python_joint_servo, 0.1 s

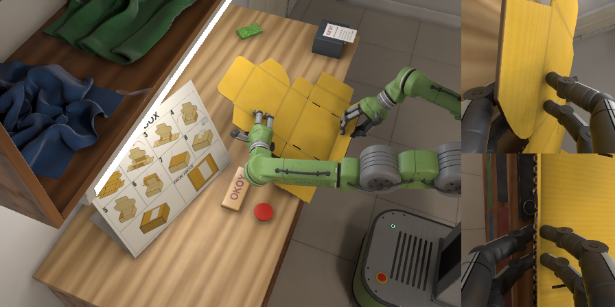R joints -18 -37 51 102 37 -92 40, 468 -31 874, 53 35 -77, 82 0 57, 1, tips 19 -8 147, 18 9 146, -18 9 147, -18 -8 147. L joints 12 45 18 18 104 -94 88, 736 92 941, 35 -90 -28, -28 -38 88, 12, tips 18 15 147, 18 -13 147, -18 -14 147, -18 14 147. Torso joints 674. Base. Camera 472 967 1999, 22 -55 -81, -92 -38 0
right.servo_j([-0.308, -0.646, 0.882, 1.777, 0.651, -1.607, 0.696])
right.gripper.move(0.001)
right.move_thumb(0.019, -0.008, 0.147)
right.move_index(0.018, 0.009, 0.146)
right.move_middle(-0.018, 0.009, 0.147)
right.move_ring(-0.018, -0.008, 0.147)
left.servo_j([0.208, 0.781, 0.320, 0.308, 1.811, -1.642, 1.533])
left.gripper.move(0.012)
left.move_thumb(0.018, 0.015, 0.147)
left.move_index(0.018, -0.013, 0.147)
left.move_middle(-0.018, -0.014, 0.147)
left.move_ring(-0.018, 0.014, 0.147)
torso.move(0.674)
base.move(0.000, 0.000, 0.000)

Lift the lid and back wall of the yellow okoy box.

right.servo_j([-0.307, -0.643, 0.881, 1.774, 0.652, -1.606, 0.695])
right.gripper.move(0.005)
right.move_thumb(0.019, -0.011, 0.146)
right.move_index(0.018, 0.012, 0.146)
right.move_middle(-0.018, 0.012, 0.146)
right.move_ring(-0.018, -0.011, 0.146)
left.servo_j([0.208, 0.775, 0.327, 0.311, 1.805, -1.639, 1.538])
left.gripper.move(0.009)
left.move_thumb(0.018, 0.013, 0.147)
left.move_middle(-0.018, -0.013, 0.147)
left.move_ring(-0.018, 0.013, 0.147)
